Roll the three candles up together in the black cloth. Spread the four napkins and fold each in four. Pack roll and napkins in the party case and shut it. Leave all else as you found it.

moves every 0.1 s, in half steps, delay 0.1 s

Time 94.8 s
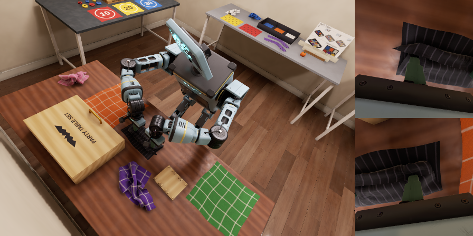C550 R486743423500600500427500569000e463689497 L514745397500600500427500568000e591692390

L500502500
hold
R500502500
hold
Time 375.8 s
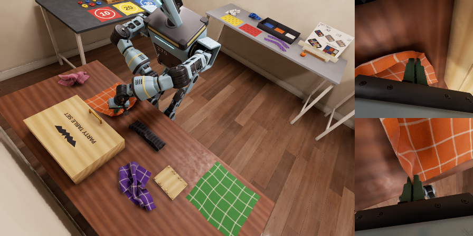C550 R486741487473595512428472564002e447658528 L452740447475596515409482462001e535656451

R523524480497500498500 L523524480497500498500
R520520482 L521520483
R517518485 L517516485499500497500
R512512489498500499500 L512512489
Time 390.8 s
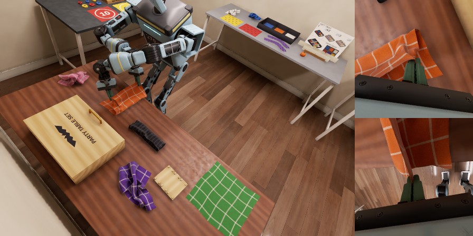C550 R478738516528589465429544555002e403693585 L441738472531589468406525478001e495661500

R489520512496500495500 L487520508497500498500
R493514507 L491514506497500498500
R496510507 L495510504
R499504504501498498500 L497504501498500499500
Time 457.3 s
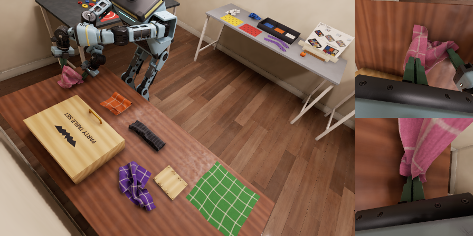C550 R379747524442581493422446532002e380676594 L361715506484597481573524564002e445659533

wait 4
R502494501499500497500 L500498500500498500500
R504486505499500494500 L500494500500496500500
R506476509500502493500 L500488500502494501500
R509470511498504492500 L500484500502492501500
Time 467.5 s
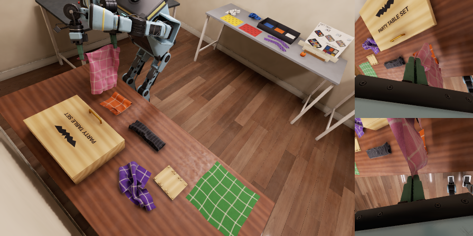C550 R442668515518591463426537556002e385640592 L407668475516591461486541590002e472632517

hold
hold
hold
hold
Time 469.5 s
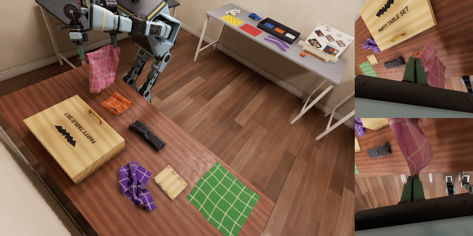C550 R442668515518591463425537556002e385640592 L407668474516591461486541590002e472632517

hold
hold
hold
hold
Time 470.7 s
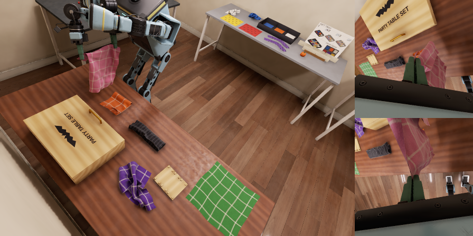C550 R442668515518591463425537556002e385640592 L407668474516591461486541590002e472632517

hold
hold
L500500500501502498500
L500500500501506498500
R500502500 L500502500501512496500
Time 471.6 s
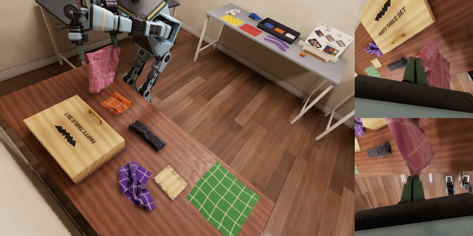C550 R442668515518591463425537556002e385640592 L407669474516591461499539592002e471633517

L500504500502524489500
R500504500 L500502500504524491500
R502504501 L500502500505526489500
L500502500505526489500
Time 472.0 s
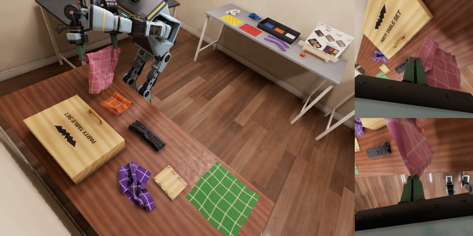C550 R442669515518591463426537556002e384641592 L408669474516591461518536591002e472633517

R502502501 L498502499504524491500
R501502503 L500502500504524491500
R501504503500498500500 L501504498503524488500
L501504498503524488500
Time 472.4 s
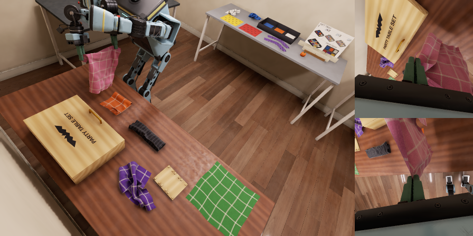C550 R443670516518591463425537556002e384641592 L408670474516591461540530586002e472634517

R502502501 L498502499504524491500
R502502501 L498502499504524491500e501494503
R503504502 L500502500504524491500
L500502500502524489500
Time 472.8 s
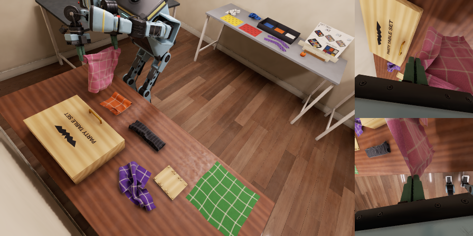C550 R443670516518591463425537555002e384641592 L408670474516591461555524580002e472633517

R502502501 L501502498502524489500
R502502501 L499504497504522491500
L499502497503518492500
R502502504 L498502499502514494500
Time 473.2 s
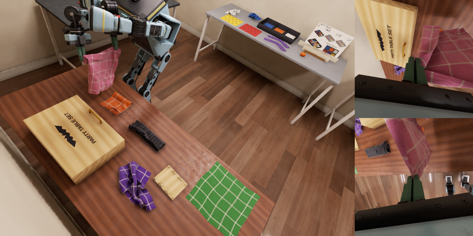C550 R443671516518591463425537555002e384642592 L408671474516591461571516568002e472633517

hold
R502500501 L500500500500504500500
L501500498500502500500
L499500497
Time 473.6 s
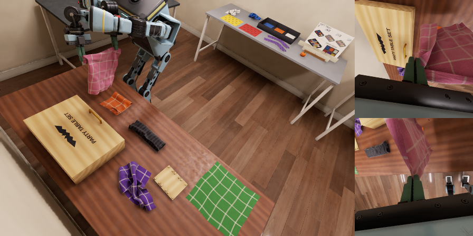C550 R443671516518591463425537555002e384642592 L408671474516591461575514564002e472633516

hold
hold
hold
hold
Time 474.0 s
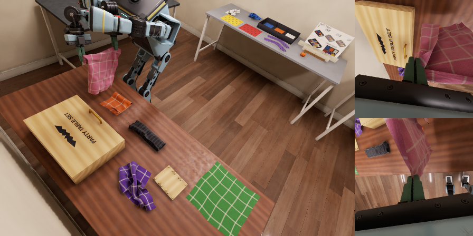C550 R443671516518591463425537555002e384642592 L408671474516591461575514564002e472633517

hold
hold
hold
hold
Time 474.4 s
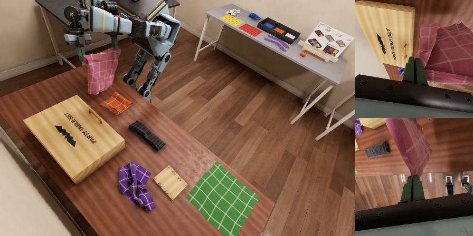C550 R443671516518591463425537555002e384642592 L408671474516591461575514564002e472633517

hold
hold
hold
hold
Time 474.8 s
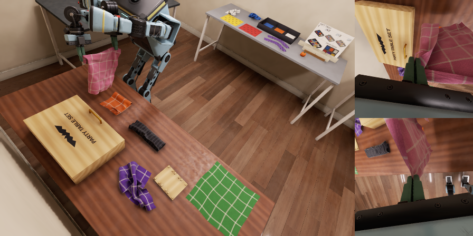C550 R443671516518591463425537555002e384642592 L408671474516591461575514564002e472633517

hold
hold
hold
hold
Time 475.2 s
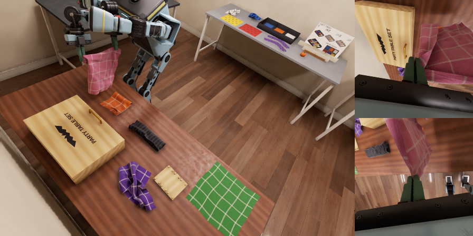C550 R443671516518591463425537555002e384642592 L408671474516591461575514564002e472633517

hold
hold
hold
hold
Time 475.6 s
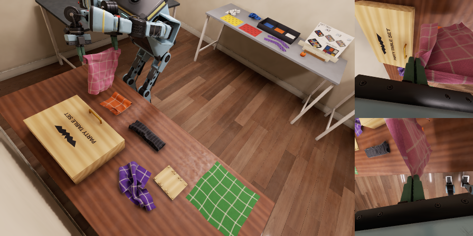C550 R443671516518591463425537555002e384642592 L408671474516591461575514564002e472633517

hold
hold
hold
L501500498501500503500
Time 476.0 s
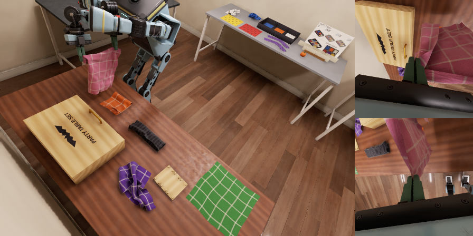C550 R443671516518591463425537555002e384642592 L408671474516591461575514564002e472633517

L501502498504500505500
R503498502 L498502499508502510500
L498504499513502513500
L498502499516502518500
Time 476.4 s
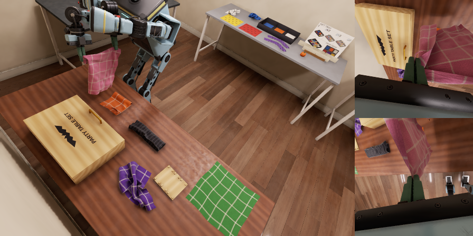C550 R443671516518591463425537555002e384642592 L408671474513592464575515564002e474634516

L501502498518502520500
R503498502 L500502500518502520500
R502496504 L497504501519502522500
R501496503501498498500 L498504499519502522500
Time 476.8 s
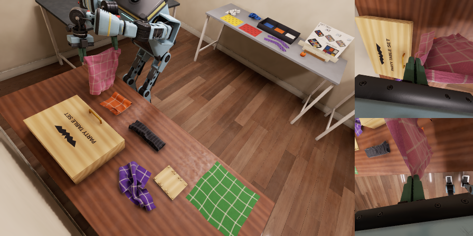C550 R443671516518591463425537555002e384642592 L408672474498598478574516565002e481637511

L498502499520502521500e529512486
L500502500520502521500
R503498502 L500502500519500522500
R503498502 L500502500519500522500
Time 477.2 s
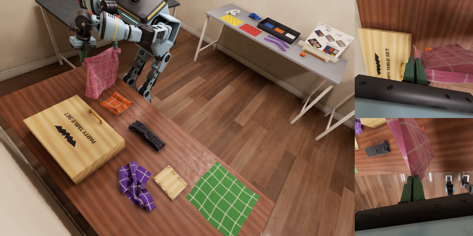C550 R443671516519591464425537555002e383642592 L408672475484598491573518566002e485638508

L498500499521502522500
R501498503 L498500499521502522500
R501498503 L498500499519502522500
L500500500519502522500
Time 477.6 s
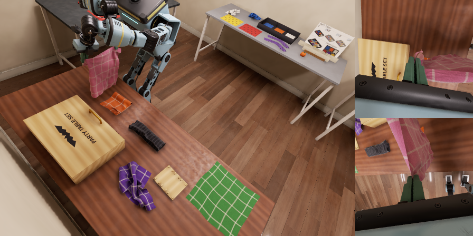C550 R443670516519591464425537555002e383642592 L408673475467594507570519568002e492644505

R503496502 L500500500520502521500e524518490
L500500500520502521500
L499498497520502521500
R501498503 L499498497520502521500
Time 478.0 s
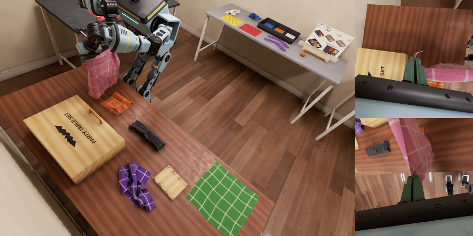C550 R443670516519591464425537555002e384641592 L408672475455587519569520570002e495647503

L501498498520500521500
L501498498520500521500
R503496502 L501498498520502521500
L501498498518502520500
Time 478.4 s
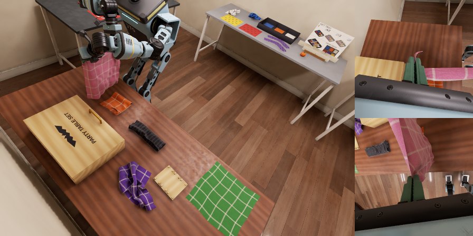C550 R443670516519591464425537555002e383641592 L408672475443576532567520572002e498653502

L499498497515500517500
L499498497509500511500
L498498499505500506500
hold
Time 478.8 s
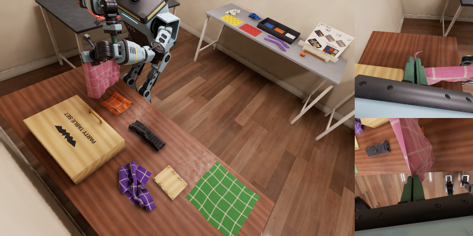C550 R443670516519591464425537555002e383641592 L408671475435565540565520573002e500657501

hold
L499500497502498501500
hold
hold
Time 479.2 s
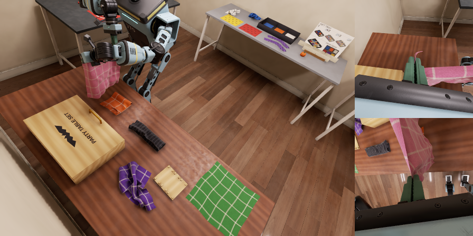C550 R443670516519591464425537555002e383641592 L408671475435564541565520573002e500658501

hold
hold
hold
hold
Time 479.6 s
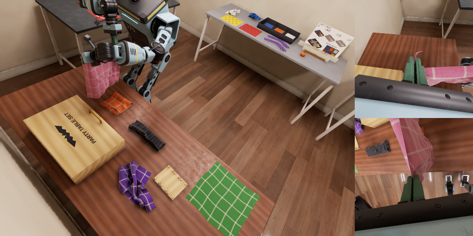C550 R443670516519591464425537555002e384641592 L408671475434563541565520573002e500658501

hold
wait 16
R501502503 L497504501
R498508506 L496508502
R496514507 L495514504
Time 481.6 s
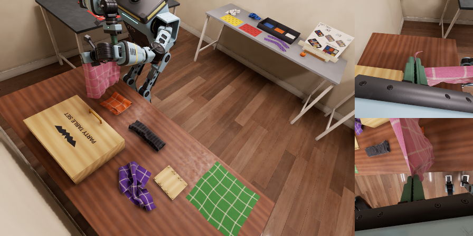C550 R443670516519591464425537555002e383641592 L408672475434563541565520573002e500658501

R493520510 L494518505
R490528510 L490522508e506504499
R487532513 L485526512
R484530516 L484526513498500499500
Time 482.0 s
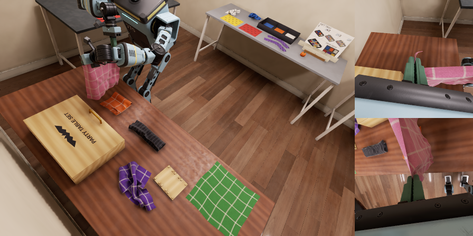C550 R440676518518591463425537555002e379645594 L406676478434563541565520573002e501660501

R482528516 L482524516
R479524520502500501500 L478522519498498496500
R477520523 L475520519496498495500
R474518524 L474518521496498495500
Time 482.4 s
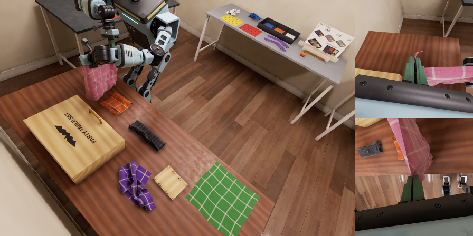C550 R436681522518591464425537555002e375648595 L402681481436565540565520573002e500661501

R474518524e470506519 L473518523496498495500
R477516523e468506522 L473518523496498495500
R477516523e472506520 L474518521498498496500
R474520524 L474520521496498495500
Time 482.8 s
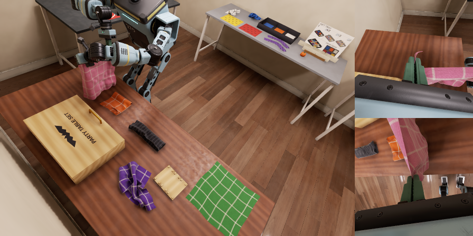C550 R430685527518591464425536555002e366650601 L396686486438569537565519573002e497663502

R475516522 L474516521495498497500
R477524523501500498500 L474524521496496495500
R475520522 L476522518497496493500
R475522522 L475522519497496493500
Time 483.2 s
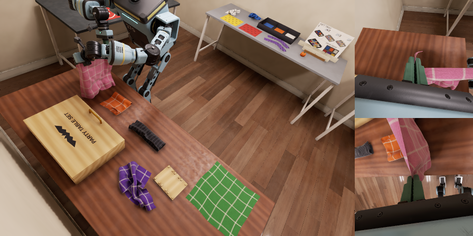C550 R425689531518591464425537555002e362652604 L391689490439572534565519574002e494663502

R478522521 L475522519496496495500
R478522521 L476522518496496495500e481494504
R478522521 L475522519497496493500
R477522523 L475520519497496493500
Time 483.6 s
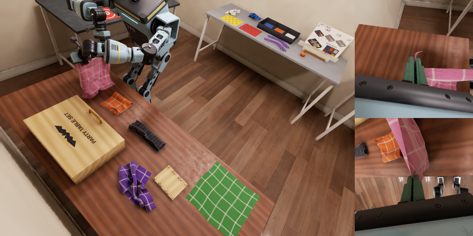C550 R420693535518591464425537555002e356656609 L386694495442575531564518575002e490663503

R475522522 L475522519497496493500
R475522522 L476522518496496495500
R478522521 L476522518496496495500
R482518519 L480518515496496495500
